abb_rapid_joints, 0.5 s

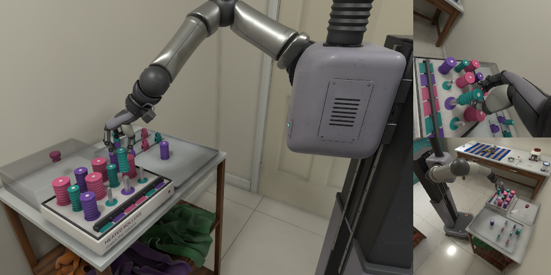R joints 122 20 48 105 70 44 -94, 529 15 184, 1 -1 -100, 98 19 0, 19, tips 12 23 104, 20 55 105, 4 55 105, -8 36 47. Torso joints 811. Base. Camera 201 563 521, 17 -88 -45, -98 -19 1
MoveAbsJ [121.9,19.6,48.0,105.2,69.6,43.8,-94.2], vmax, fine, tool0;
g_MoveTo 19.1;
Set_thumb [12.2,23.3,104.4];
Set_index [19.9,55.5,105.5];
Set_middle [4.4,54.5,105.5];
Set_ring [-8.3,35.8,46.9];
Set_torso [810.9];
Set_base [0.0,0.0,0.0];

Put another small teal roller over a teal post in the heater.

MoveAbsJ [115.9,12.0,49.9,93.5,73.9,36.2,-107.1], vmax, fine, tool0;
g_MoveTo 4.3;
Set_thumb [14.3,40.5,98.7];
Set_index [18.4,45.6,102.7];
Set_middle [4.4,46.6,102.4];
Set_ring [-8.3,35.4,47.2];
Set_base [-0.1,0.1,0.0];
